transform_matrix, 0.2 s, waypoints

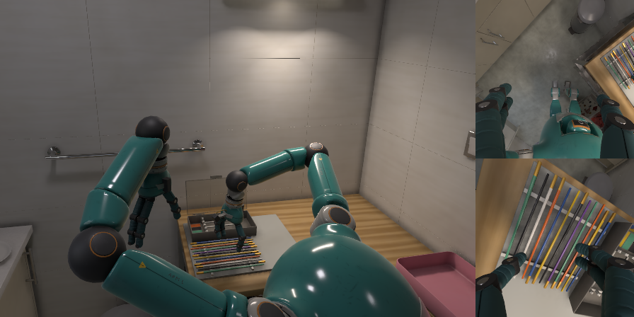R 456 -271 86, 14 -4 -99, 95 -30 14, 75, tips 0 -53 146, 12 39 147, -12 40 146. L 422 123 339, 0 0 -100, 0 -100 0, 126, tips 0 75 145, 12 -74 147, -12 -74 147. Base. Camera -146 742 806, 46 -82 -33, -87 -50 2
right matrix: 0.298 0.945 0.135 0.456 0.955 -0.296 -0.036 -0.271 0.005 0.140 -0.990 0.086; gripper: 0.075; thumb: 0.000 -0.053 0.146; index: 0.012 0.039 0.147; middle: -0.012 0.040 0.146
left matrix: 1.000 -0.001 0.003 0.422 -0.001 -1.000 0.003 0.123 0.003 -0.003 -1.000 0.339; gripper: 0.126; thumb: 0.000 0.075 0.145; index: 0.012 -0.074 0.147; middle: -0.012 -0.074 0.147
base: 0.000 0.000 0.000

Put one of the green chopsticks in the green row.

right matrix: 0.523 0.842 0.132 0.429 0.853 -0.517 -0.076 -0.238 0.004 0.152 -0.988 0.085; gripper: 0.056; thumb: 0.000 -0.043 0.146; index: 0.012 0.028 0.147; middle: -0.012 0.028 0.146
left matrix: 1.000 -0.001 0.004 0.422 -0.001 -1.000 0.003 0.123 0.004 -0.003 -1.000 0.339
